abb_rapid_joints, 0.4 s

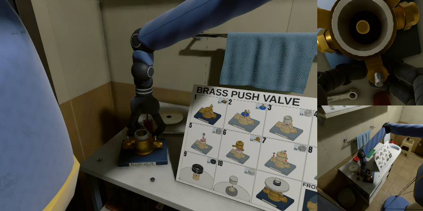R joints 79 16 -109 93 -68 -12 75, 681 34 831, -1 0 -100, -4 100 0, 4, tips 0 -16 159, 15 12 161, -15 9 159. Torso joints 866. Camera 70 -281 1276, 84 36 -42, 37 -93 -4
MoveAbsJ [78.8,15.7,-109.4,93.5,-68.3,-11.9,75.2], vmax, fine, tool0;
g_MoveTo 3.9;
Set_thumb [0.0,-15.9,158.8];
Set_index [15.2,12.3,160.6];
Set_middle [-15.2,8.6,158.7];
Set_torso [865.8];

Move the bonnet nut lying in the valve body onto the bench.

MoveAbsJ [79.5,15.1,-109.7,90.7,-67.7,-10.2,73.3], vmax, fine, tool0;
g_MoveTo 0.0;
Set_thumb [0.0,-13.9,157.7];
Set_index [15.2,8.1,158.8];
Set_middle [-15.2,9.4,158.8];
